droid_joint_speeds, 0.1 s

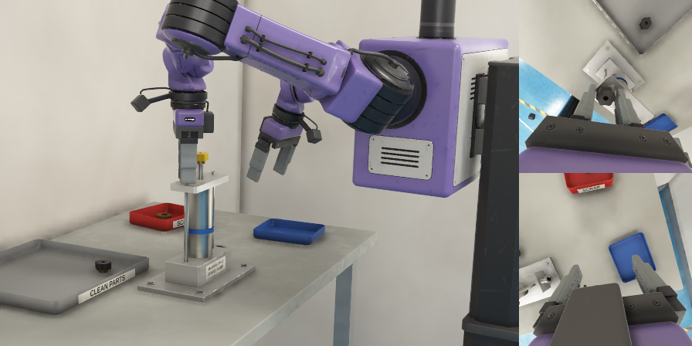R joints 88 56 85 126 -85 -97 108, 467 -174 983, 35 -3 -94, -10 -100 0, 94. L joints 126 48 55 117 -46 -89 -58, 443 183 1036, 0 0 -100, 61 -79 0, 36. Torso joints 801. Base. Camera -411 1482 1348, 47 -86 -19, -88 -48 3

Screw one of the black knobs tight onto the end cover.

[0.01, 0.00, 0.00, 0.00, 0.01, 0.00, 0.00, 0.00, 0.41, -0.23, -0.46, 0.01, 0.16, 0.38, 1.98, 0.62, -0.003, 0.000, 0.000, 0.00]
